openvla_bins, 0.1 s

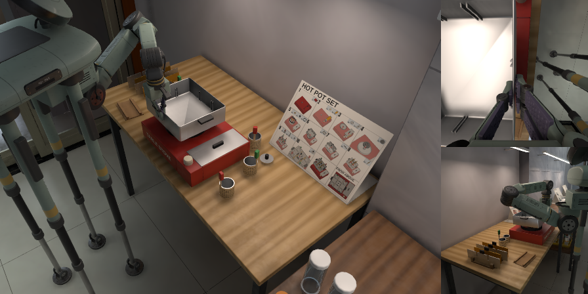R -230 -130 1437, 3 71 70, -79 44 -42, 4. Base. Camera 1080, 0 -73 -68

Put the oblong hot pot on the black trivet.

128 128 129 127 127 129 0 128 128 128
